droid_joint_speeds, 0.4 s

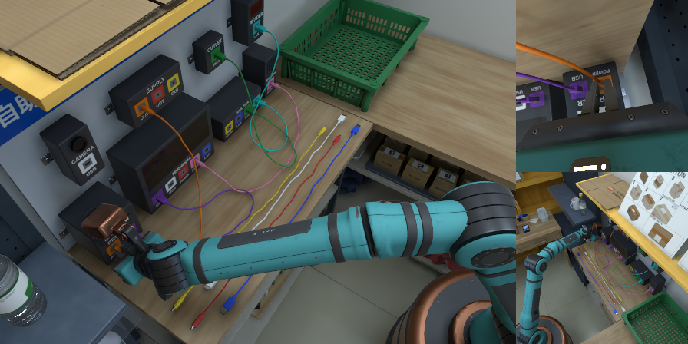R joints -25 29 81 -54 34 71, 1021 336 55, 79 -13 -59, 16 99 0, 11. Camera 551 615 906, 26 -57 -78, -91 -42 0

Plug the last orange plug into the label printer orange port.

[0.01, 0.03, -0.05, 0.03, 0.00, -0.04, 1.00]
